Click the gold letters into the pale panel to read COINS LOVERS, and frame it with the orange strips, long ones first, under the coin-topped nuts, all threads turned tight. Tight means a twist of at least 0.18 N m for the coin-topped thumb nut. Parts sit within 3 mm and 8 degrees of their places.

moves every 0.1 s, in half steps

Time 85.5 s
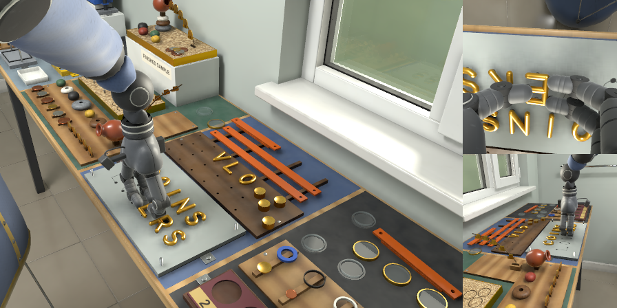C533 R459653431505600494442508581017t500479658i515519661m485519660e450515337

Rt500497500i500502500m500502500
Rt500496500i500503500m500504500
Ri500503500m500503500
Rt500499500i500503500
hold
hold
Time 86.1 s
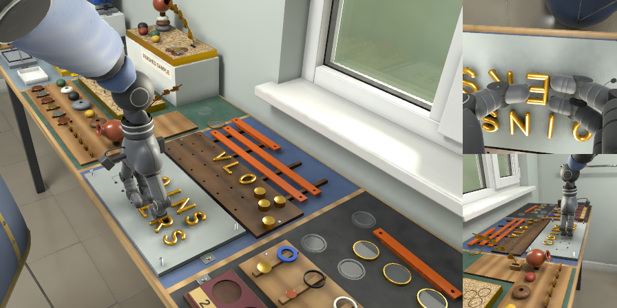C533 R459653431505600494442508581025t500476658i515523661m485522660e450515337

Ri500500499
R498496502
R498486502
R497480504502500500500
R492484509507500505500
R490492514513500510500e512518461
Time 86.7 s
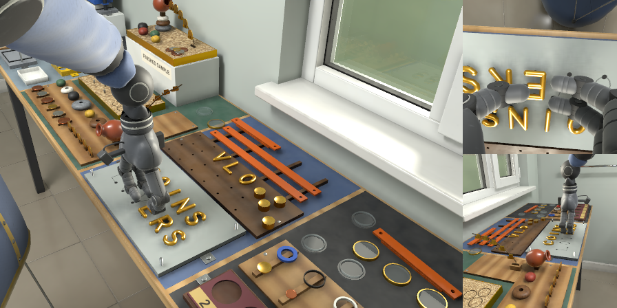C533 R458650432502600498442503582024t500476658i515523660m485522660e450515334

R489498516514500510500e519524457
R487502516514500510500
R490510511
R497518504504498503500
R500520502
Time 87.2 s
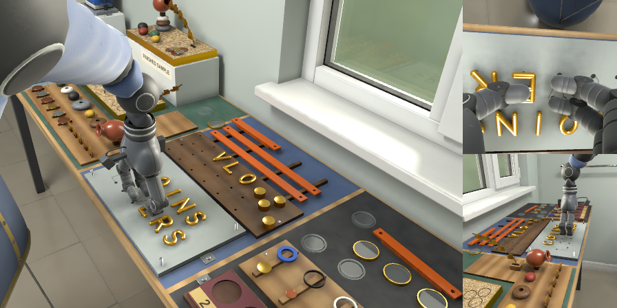C533 R457653435496600506442493581023t500477657i515523660m485522660e454521328

R500522498
R500526498t500499503
R500530500t500498505
R500526502t500496507
Rt500494510
